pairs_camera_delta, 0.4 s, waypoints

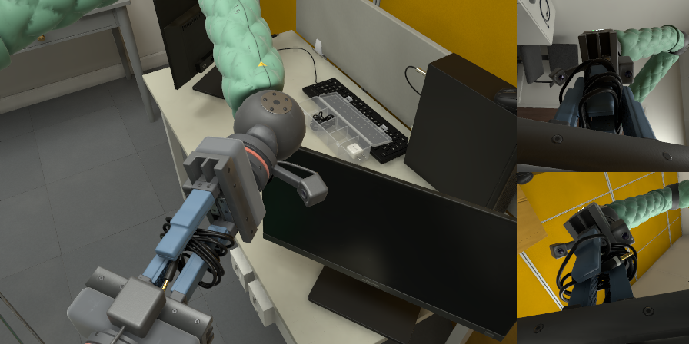R -60 64 439, 39 -68 61, -92 -33 22, 14. L -72 84 419, -41 67 -61, -23 -73 -64, 39. Camera 951, -5 -69 -72

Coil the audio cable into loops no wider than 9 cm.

R: position x=-3 y=+4 z=-5 rotation rx=+0.5 ry=-0.3 rz=+0.3 grip=+1 | L: position x=+1 y=-1 z=+2 rotation rx=-0.3 ry=+0.2 rz=-0.1 grip=-4
